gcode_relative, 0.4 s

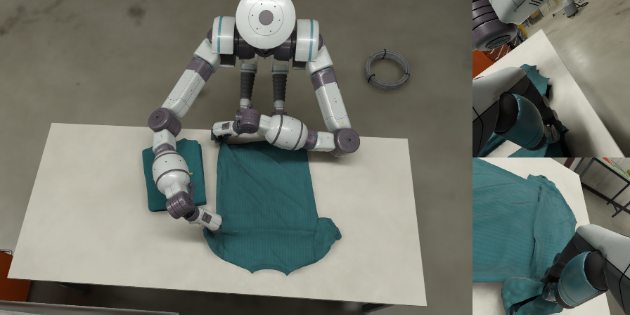R 938 -184 915, -3 -9 -100, 29 95 -9, 0, tips 21 48 154, 31 63 155, 6 61 154. L 495 -182 862, 1 -10 -99, -3 99 -10, 0, tips 20 -49 154, 31 -63 155, 7 -63 154. Base. Camera 1399 15 2638, -41 -6 -91, -8 100 -3

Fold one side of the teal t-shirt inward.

T1 G91 G1 X-1.4 Y51.5 Z19.1 A-2.0 B0.8 C-1.0 S0.0
T2 G91 G1 X-6.7 Y21.6 Z10.2 A-1.7 B0.0 C0.5 S0.0
